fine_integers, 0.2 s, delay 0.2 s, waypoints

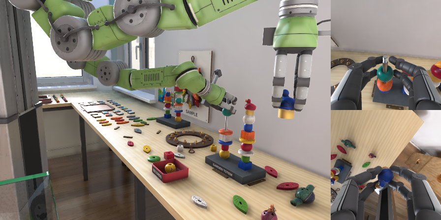R 602 -451 1108, 0 0 -100, -51 -86 0, 17, tips 19 -15 144, 18 18 145, -18 12 144, -18 -17 145. L 667 17 1001, 76 41 -50, 48 -88 0, 6, tips 18 13 144, 18 -9 143, -18 -26 147, -18 24 147. Base. Camera 324 -881 1191, 11 97 -22, 99 -11 1
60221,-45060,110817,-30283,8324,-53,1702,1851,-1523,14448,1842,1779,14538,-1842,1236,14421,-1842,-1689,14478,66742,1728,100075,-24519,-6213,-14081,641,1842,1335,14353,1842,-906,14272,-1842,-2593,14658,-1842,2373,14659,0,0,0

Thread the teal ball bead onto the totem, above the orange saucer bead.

60247,-45090,110826,-30279,8322,-49,157,1874,-896,14163,1942,81,13838,-1742,622,14208,-1792,-248,13879,66684,1702,94527,-24548,-6206,-14113,1385,1842,1835,14453,1842,-1506,14372,-1842,-1695,14358,-1842,1471,14359,-11,-13,0
